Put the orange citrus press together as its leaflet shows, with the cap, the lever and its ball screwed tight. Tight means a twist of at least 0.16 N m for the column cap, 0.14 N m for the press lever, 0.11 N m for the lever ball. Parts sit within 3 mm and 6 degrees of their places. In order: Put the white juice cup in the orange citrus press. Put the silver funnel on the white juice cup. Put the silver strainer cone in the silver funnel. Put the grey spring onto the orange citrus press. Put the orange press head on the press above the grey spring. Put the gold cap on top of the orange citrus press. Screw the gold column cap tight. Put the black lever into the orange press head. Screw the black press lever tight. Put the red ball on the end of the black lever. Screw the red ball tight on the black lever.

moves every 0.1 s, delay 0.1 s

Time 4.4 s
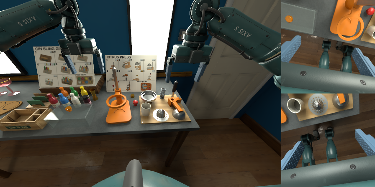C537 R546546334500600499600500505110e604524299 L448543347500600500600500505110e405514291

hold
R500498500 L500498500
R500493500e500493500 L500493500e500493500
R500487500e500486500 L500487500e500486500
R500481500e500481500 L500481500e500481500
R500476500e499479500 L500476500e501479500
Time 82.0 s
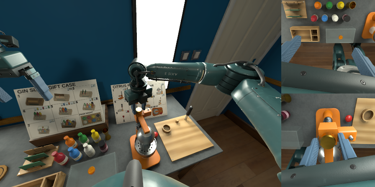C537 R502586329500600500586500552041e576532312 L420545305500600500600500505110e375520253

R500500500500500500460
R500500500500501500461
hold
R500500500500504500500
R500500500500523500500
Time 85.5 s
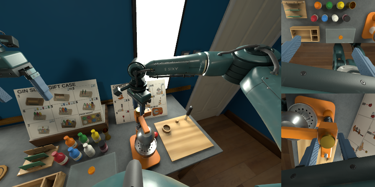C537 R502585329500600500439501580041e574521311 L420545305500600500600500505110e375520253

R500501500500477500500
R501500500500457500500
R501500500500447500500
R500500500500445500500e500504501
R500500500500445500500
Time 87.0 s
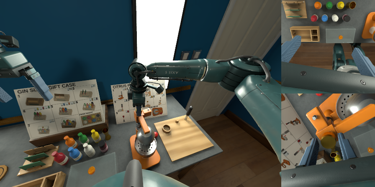C537 R502586329500600500523500403041e576529312 L420545305500600500600500505110e374520253

R499500500500445500500
R500500500500446500500
R500500500500446499500
R500500500500445499500
R500500500500445499500
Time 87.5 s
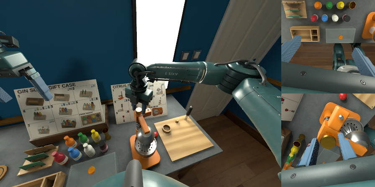C537 R502586329500600500595500470041e576531312 L420545305500600500600500505110e374520253

R500500500500445500500
R500500500500445500500e500500500
R500500500500445499500
R500500500500449499500
R500500500500468500500
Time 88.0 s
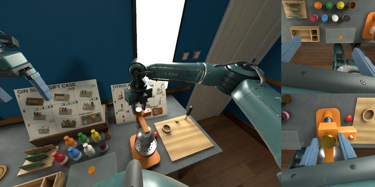C537 R502586329500600500569500573041e576532312 L420545305500600500600500505110e375520253

hold
R500500500
R500500500500500500460
R500500500500500500460
R500500500500500500464
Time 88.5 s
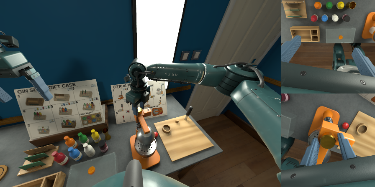C537 R502586329500600500561500579032e576533312 L420545305500600500600500505110e375520253

hold
R500500500500504500500
R500500500500524500500
R500500500500544500500
R500500500500553500500
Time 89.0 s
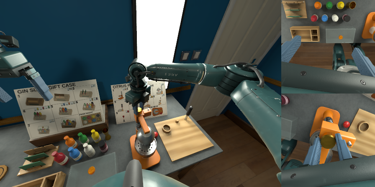C537 R502586329500600500584500554031e576532312 L420545305500600500600500505110e375520253

R500500500500555500500
R500500500500555500500e501493499
R500500500500555501500
R500500500500555501500
R500500500500555501500
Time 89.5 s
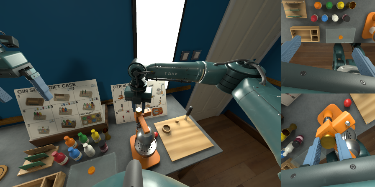C537 R502586329500600500593500464031e576530312 L420545305500600500600500505110e375520253

R500500500500555501500
R500500500500555501500
R500500500500555501500
R499500501501555501500
R499500501501555500500
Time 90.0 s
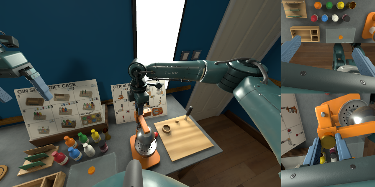C537 R502586329500600499517499401031e576529312 L420545305500600500600500505110e375520253

R499500501501555500500e499492499
R500500501501556500500
R500500501501555501500
R500500501501555501500
R500499501500555500500
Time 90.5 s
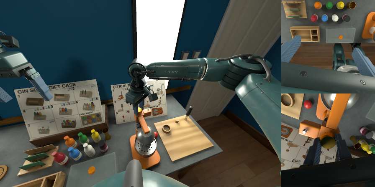C537 R502586329500600500423500436031e576526312 L420545305500600500600500505110e374520253

R500499501500555500500
R500499501500555500500e499490498
R500499500500556500500
R500499500500557500500
R499500500500557500500
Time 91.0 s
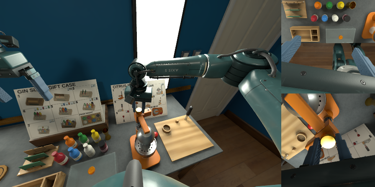C537 R502586329500600500406500533031e575522311 L420545305500600500600500505110e374520253

R500500500500552500500
R499500500500532500500
R499500500500512500500
hold
hold
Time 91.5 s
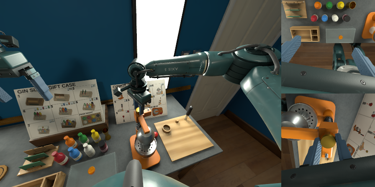C537 R502586329500600500441500581031e574520311 L420545305500600500600500505110e374520253

R500500500500501500514
R500500500500501500511
hold
hold
hold
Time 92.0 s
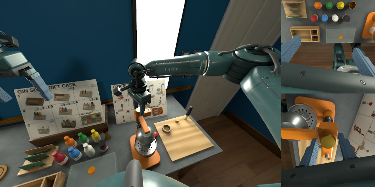C537 R502586329500600500442500581041e574520311 L420545305500600500600500505110e375520253

hold
R500490500500499500500
R501480501500498500500
R507480503500492500500
R515486506500484500503
R526493511500476500500
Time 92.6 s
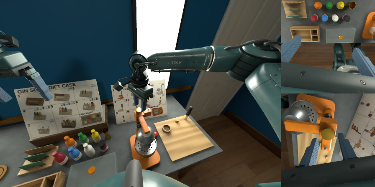C537 R507578331500600500428500570044e578518309 L420545305500600500600500505110e375520253

R535500515500470500500
R541507517500465500500
R545510519500461500500
R546513519500460499500
R546514519500460499500
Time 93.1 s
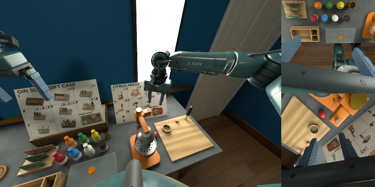C537 R528582339500600500401500515044e595524305 L420545305500600500600500505110e374520253

R546515520500459500500
R546515520500459500500e525511487
R545515519501460499500e522509487
R545514519501460499500e519509488
R545514519500459500500e516508489
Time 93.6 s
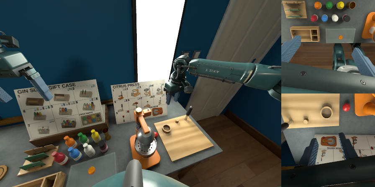C537 R556591351500600500423500437044e608531298 L420545305500600500600500505110e375520253

R546515520500459500500
R546516520500459499500
R545515519501460499500
R544517519500459500500
R544518519500459500500
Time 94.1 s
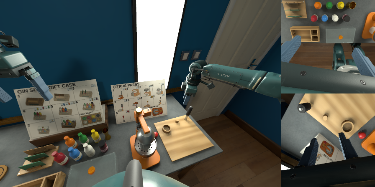C537 R581600361500600499488499401044e613536294 L420545305500600500600500505110e375520253

R541521517501461499500
R536522515501465499500
R526522511500471500500
R515520507500477500500
R507512504501487499500
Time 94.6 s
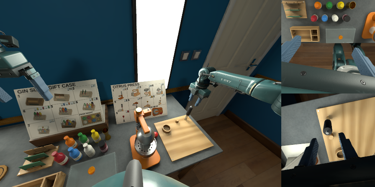C537 R595611367500600500541500409044e612542295 L420545305500600500600500505110e374520253

R502504501
R500500500500500500500
hold
hold
R497508499
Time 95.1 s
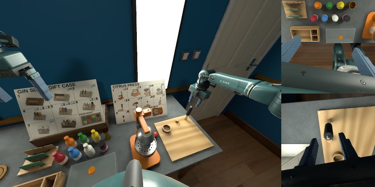C537 R596611367500600500542500409044e612542295 L420545305500600500600500505110e375520253

R495517498
R496522498
R498524499
R500524500
R500523500
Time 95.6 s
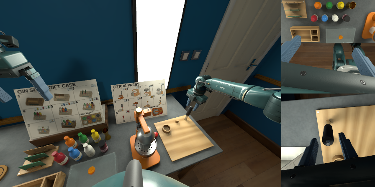C537 R594623367500600500542500409044e610547296 L420545305500600500600500505110e375520253

R500519500
R500515500
R500508500
R500502500
hold
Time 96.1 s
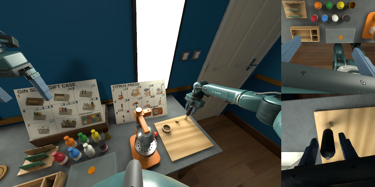C537 R594629367500600500542500409044e609551297 L420545305500600500600500505110e375520253

R500500500500500500460
R500500500500500500460
R500500500500500500460
R500500500500500500465
hold
hold
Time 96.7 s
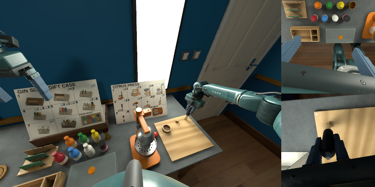C537 R594629367500600500542500409024e609551297 L420545305500600500600500505110e375520253

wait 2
R500488500500499500500
R498475499500497500500e506486497
R492467497500490500500e507481496
R484464493500482500500
R474462490500477500500
R467462488500474500500
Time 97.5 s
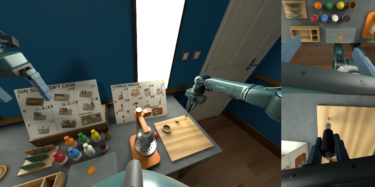C537 R587613364500600500563500422024e612542294 L420545305500600500600500505110e374520252

R463463486500472500500
R461464485500471500500
R460465485499472500500
R459466485499472500500
R459466485500472500500
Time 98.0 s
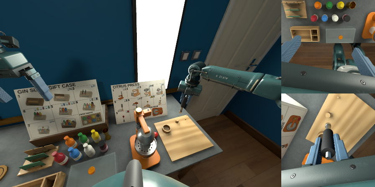C537 R566593356500600500594500466024e611534296 L420545305500600500600500505110e374520253

R459466484500472500500e487482508
R460466484500472500500
R460466484500472500500
R459466485500472500500
R459467485500472500500
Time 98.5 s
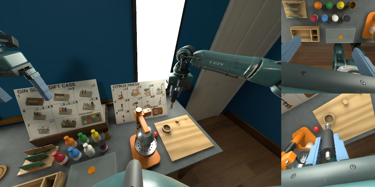C537 R546576349500600501599500513024e602525301 L420545305500600500600500505110e375520253

R459467485499472500500
R459466484499472500500
R459469484500473500500
R460472484500474500500
R464479486500477500500e472486506
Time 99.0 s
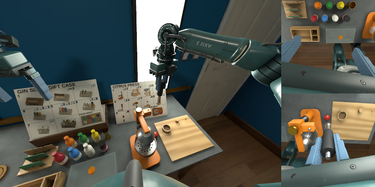C537 R523559340500600500579500562024e587517306 L420545305500600500600500505110e375520253

R469488489500481500500
R478501492500485500500
R487509495500489500500
R494508498500494501500
hold
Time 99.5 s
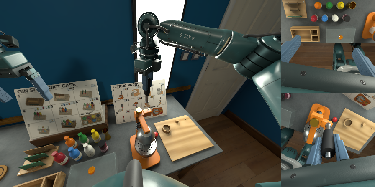C537 R511557335500600500556500583024e579517308 L420545305500600500600500505110e375520253

hold
hold
R506504496
R510509493
R509510494
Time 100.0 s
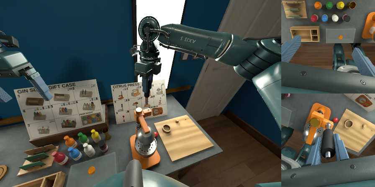C537 R513560334500600500556500583024e582518308 L420545305500600500600500505110e374520253

R505508497
R502507498
R500507499
R500507500
R500507500
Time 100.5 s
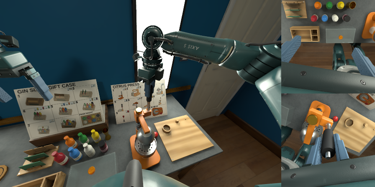C537 R514563333500600500556500583024e584520308 L420545305500600500600500505110e375520253

hold
hold
hold
R500504500500522499500
R500504500500544499500
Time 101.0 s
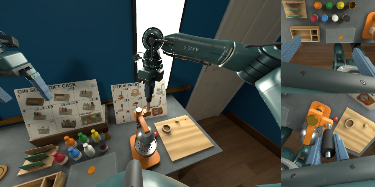C537 R514564333499600500567500575024e584520308 L420545305500600500600500505110e374520253

R500504500500552500500e500492498
R500504500500553500500e501491497
R500503500499553500500e499492498
R500503500499553500500
R500503500500553500500
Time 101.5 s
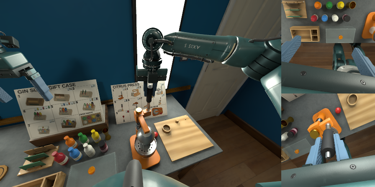C537 R514564333499600500597500476024e585516307 L420545305500600500600500505110e374520253

R500503500500553500500
R499503500500553500500e498491497
R499503500500554500500
R499503500500554500500
R500503500500553500500
